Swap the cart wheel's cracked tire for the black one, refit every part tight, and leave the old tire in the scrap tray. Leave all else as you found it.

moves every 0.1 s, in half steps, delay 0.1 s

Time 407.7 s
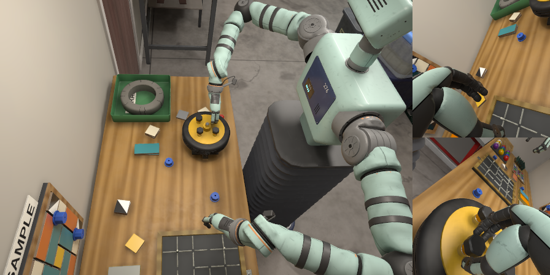C556 R532723427499600502503502400032t513517604i520562605m506562605e558652512 L531699304501600500586499449047t513491605i520431606m506431605e618643268

R502494498498390498500
R503496497498390500500
R502496498500390500500
R502496500502390500500
R502498500502390500500
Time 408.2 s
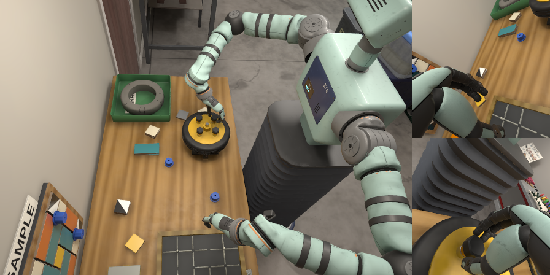C556 R532722427500600499587500451032t513517604i520562605m506562605e548656496 L531698304501600500586499449047t513491605i520431606m506431605e618643268

R504498501502390500500e468488413
R504498501502402500500t500504500i500497500m500495499
R502496502502432500500i500496500m500494499
R501498504502462500500t500504500m500495500
R501498504502484502500t500504500i500496500m500496500
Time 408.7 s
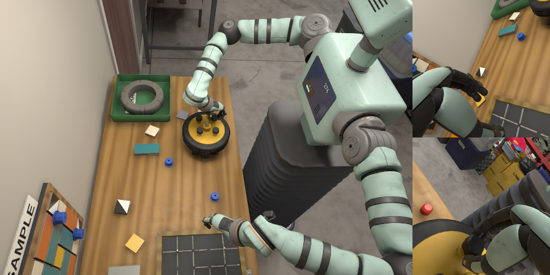C556 R532722426501600500595499531025t513521604i520559605m506558605e541655478 L531699303501600500586499449047t513491605i520431606m506431605e618643268

Rm500501500
R502498502t500501500i499500500m500499500
Rt501506499i499498500m500496499
Rt501509498i499497499m500494498
Rt501508498
R502498502500518500500t501511497i500495499m500494498
R501498504500562500500t501512496i500494498m499493497
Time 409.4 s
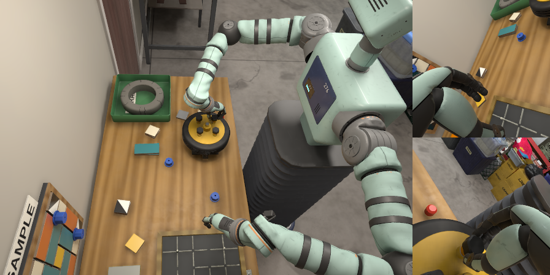C556 R532722426500600500594500535022t513523604i520558605m506557605e541654476 L531699304501600500586499449047t513491605i520431606m506431605e618643268

R501498504500596500500t501514496i499493498m499491497
R503498505498606500500t502516495i499492498
R503498505498608502500t502518494i499491498m500490497
R501498504500610500500t503520493i499490498m500490496e538500582
R502498502500610500500
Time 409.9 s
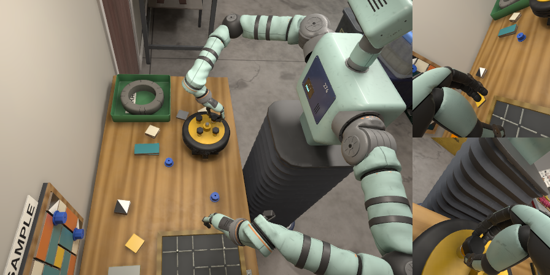C556 R532723426500600500589500455021t512523604i520557605m505556605e547657493 L531698304501600500586499449047t513491605i520431606m506431605e618643268

R503498503500610502500m500489496
R503498505500608502500
R503498505498600500500
R503498505498592500500
R506498501500588500500e525508526
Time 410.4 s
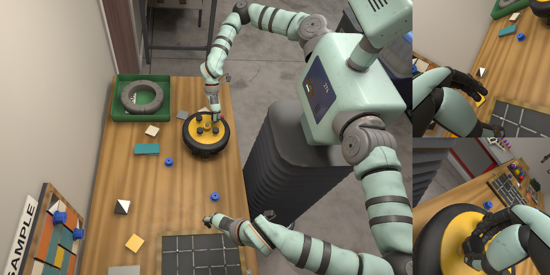C556 R532723427500600501508501400020t512524604i521557605m505556605e557652511 L531698304500600500586499449047t513491605i520431606m506431605e618643268

R506498499500586500500e540562523
R506500501500592502500
R505500503500602502500
R504498501500608502500
R504498501500610502500
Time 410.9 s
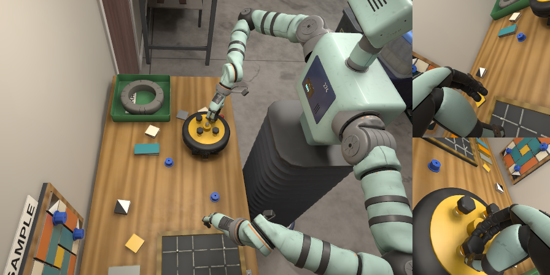C556 R532723427501600501428501431020t512523604i521557605m505556605e565666514 L531698304501600500586499449047t513491605i520431606m506431605e618643268

R502498500500612502500
R502498500502612502500
R502498500502592502500
R502496500502556502500t507520494i497491497
R502496500502528502500
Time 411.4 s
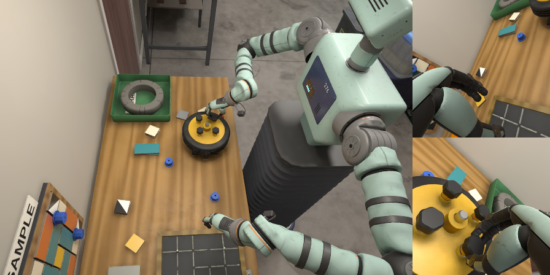C556 R533723427501600499403501523019t508524603i521556605m506555605e568690495 L531699304501600500586499449047t513491605i520431606m506431605e618643268

R502496500502512500500
Rt506511497i499495499m500494498
Rt501501500i500499500m500499500
Rt500499500i500501500m500501500
Rt500499500i500501500m500502500
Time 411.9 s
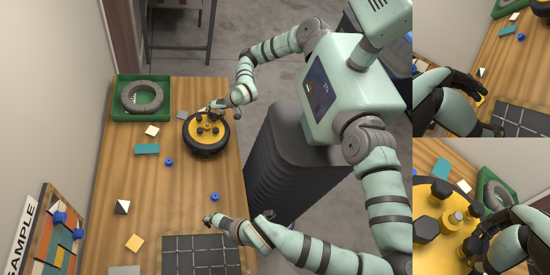C556 R533723427500600500406500535021t507523604i521557605m506556605e570695490 L531698304501600500586499449047t513491605i520431606m506431605e618643268

Rt501498500i500502500m500502500
Rt501498500i500502500m500502500
R502498502t503494500i500505500m500505499
Rt504495500i500504500
Ri499502500m500503500
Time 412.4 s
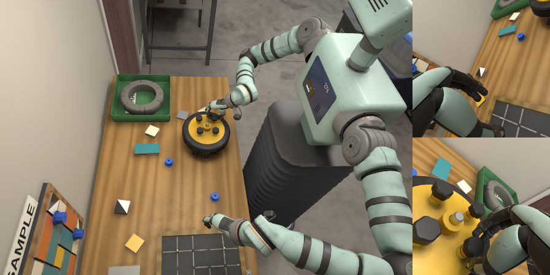C556 R533723427500600500406500535028t508519604i521560605m506560605e570695490 L531698304500600500586499449047t513491605i520431606m506431605e618643268

R502494502500492500500t503499500
R502486502500480500500
R502478502500470500500t501498501i500502500m500501500
R502474502498464500500
R503472505498466500500i500501500
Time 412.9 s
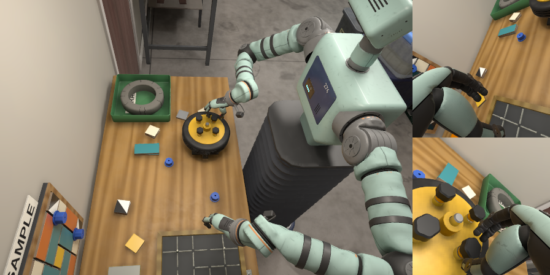C556 R533720427500600501402500522035t512516604i520563605m506563605e567690494 L531699304500600500586499449047t513491605i520431606m506431605e618643268

R506470510500474500500
R511474523500480500500
R521488545500476500500
R531508566498470500500
R537530577498464500500
